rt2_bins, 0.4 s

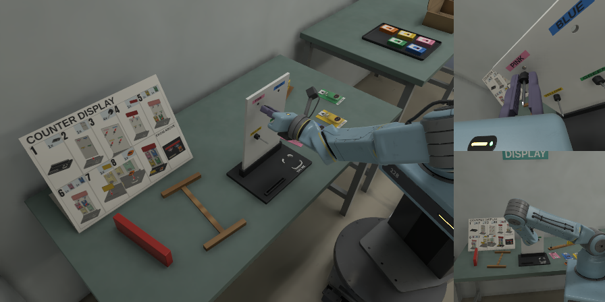R 484 -275 268, 35 -93 0, -81 -31 -49, 14. Base. Camera 897 359 850, -29 -65 -70, -91 41 0

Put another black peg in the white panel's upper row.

0 133 118 129 132 128 130 255 128 128 128
